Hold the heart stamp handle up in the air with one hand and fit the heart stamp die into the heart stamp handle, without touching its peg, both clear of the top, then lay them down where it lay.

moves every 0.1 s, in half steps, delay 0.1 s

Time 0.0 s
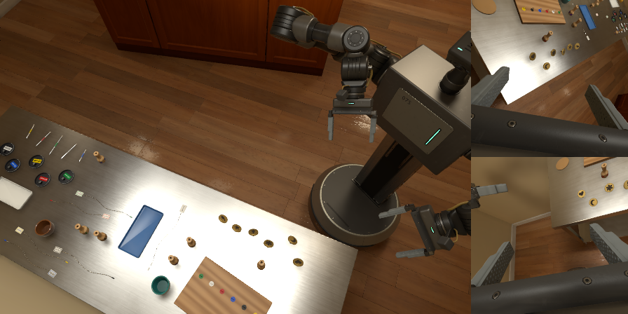C562 R582717380499565424410533530110e537681472 L601733310424565497465462585110e696704272

hold
B500500497
B500500490
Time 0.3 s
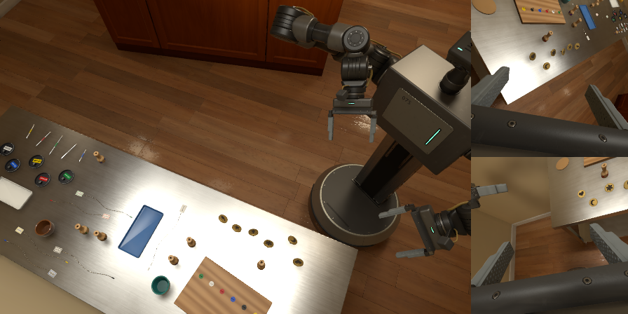C562 R582717381499565424410533530110e537681472 L601733310424565498465462585110e695704272

B500500479
B500500468
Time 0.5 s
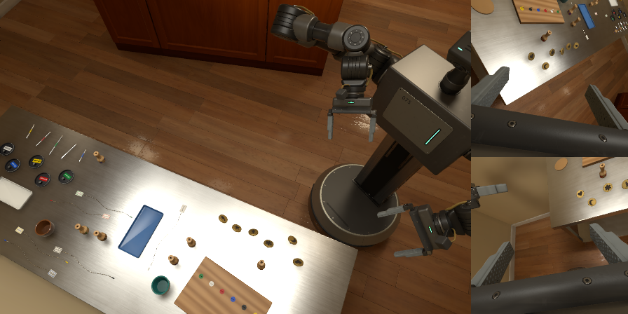C562 R581717383497565424411533532110e538681476 L598733312424565500467462586110e691704271

R497500503 L497500503 B500500458
B500500449
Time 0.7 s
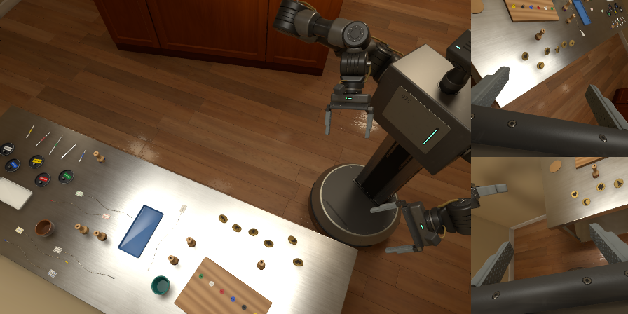C562 R579717387494565424413533536110e539681479 L593733315424565503470462587110e687704271

R499500504 L497500503 B500500440
B500500433
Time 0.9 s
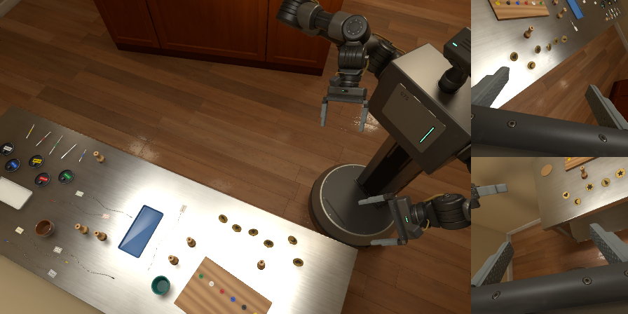C562 R576717394488565425416533542110e543681489 L585733322424565509477462590110e676704270

B500500426
B500500422
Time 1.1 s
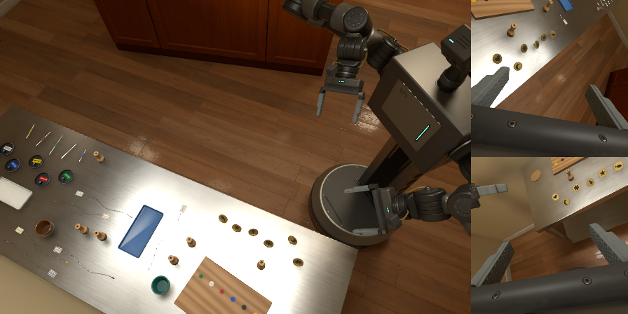C562 R573717404480565426420533551110e550681501 L574733331426565516486462591110e661704271

L500498502 B500500418
B500500417
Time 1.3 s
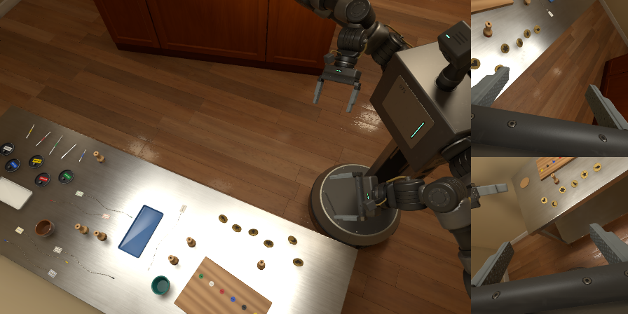C562 R571717416472565429427533559110e559681514 L564733343428565525497462592110e643704273

B500500416
B500500417
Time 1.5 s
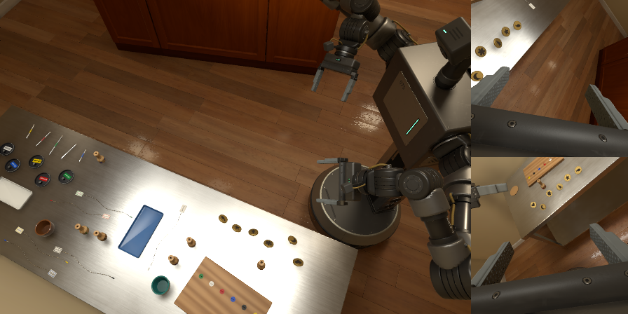C562 R570717429463565433434533568110e570681527 L554733357432565533508462592110e625704278

B500500420
B500500424
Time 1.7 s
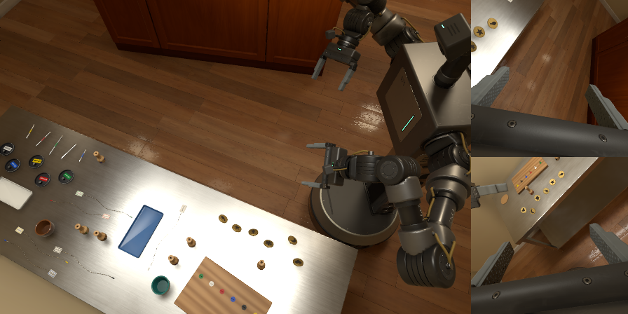C562 R572717444454565439445533577110e589681544 L545733376437565543522462590110e599704289

B500500428
B500500435
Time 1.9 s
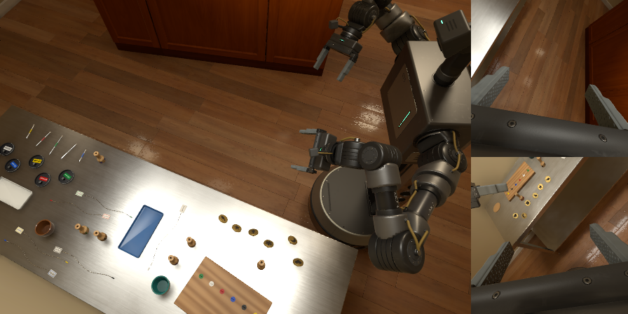C562 R573717452449565443452533581110e596681549 L541733387441565548529462588110e591704293

B500500443
B500500452
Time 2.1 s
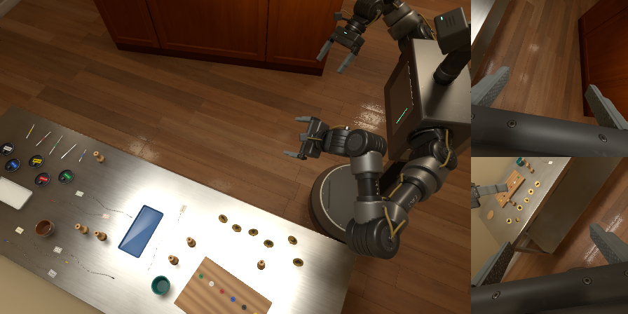C562 R576717461444565448459533585110e608681556 L538733399446565553537462585110e578704302

L501500496 B500500462
B500500471
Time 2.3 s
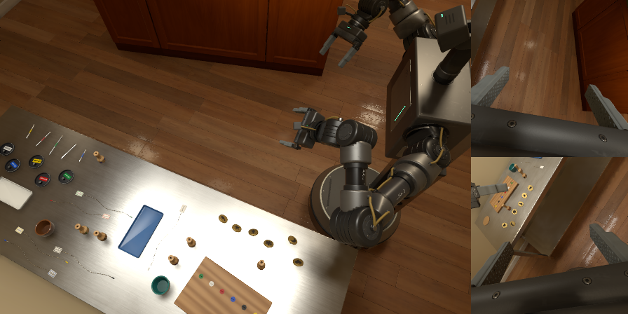C562 R579717468441564452465533588110e618681560 L537733408449565557543462582110e569704309

B500500482
hold
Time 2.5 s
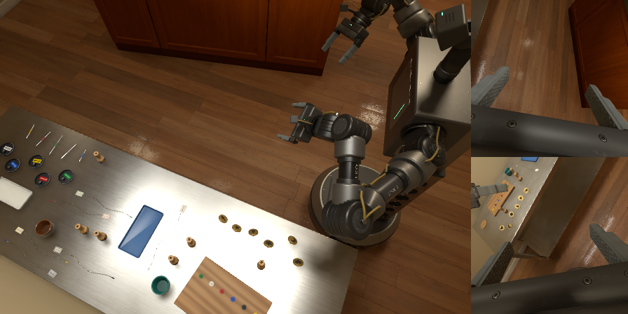C562 R580717472439564455469533589110e626681563 L536733414452565559546462580110e563704315

R499500498 L501500496 B504500499
B511500501
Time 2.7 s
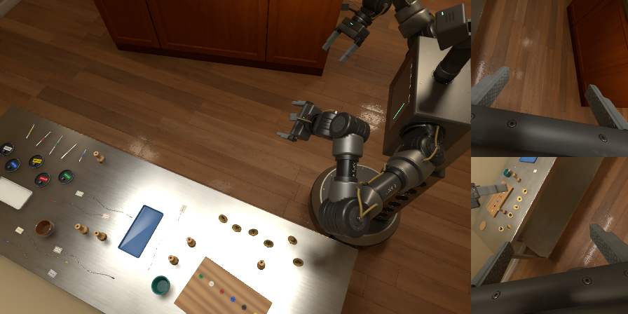C562 R581717472438564455469533589110e626681563 L536733414452565559546462580110e563704315

B519500501
B527500501
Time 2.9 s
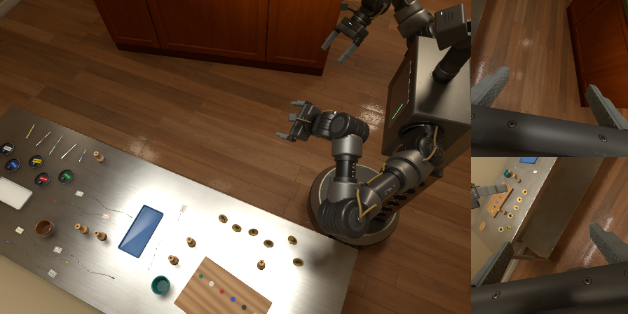C562 R577717472438564455469533589110e622681564 L533733414452565559546462580110e559704316

R493502503 B534500500
B541500500
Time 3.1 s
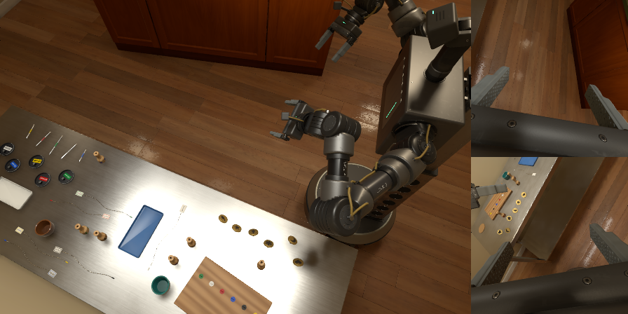C562 R572717474438564455469533589110e619681565 L528733416452565559546462580110e556704317

B548500500
B555500501
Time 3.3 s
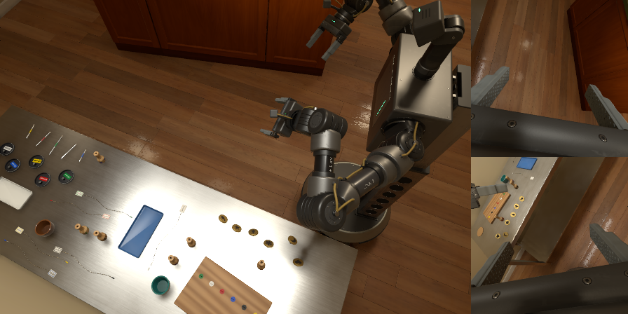C562 R564717477438564455469533589110e611681567 L519733419452565559546462580110e548704319

B559500501
B564500500
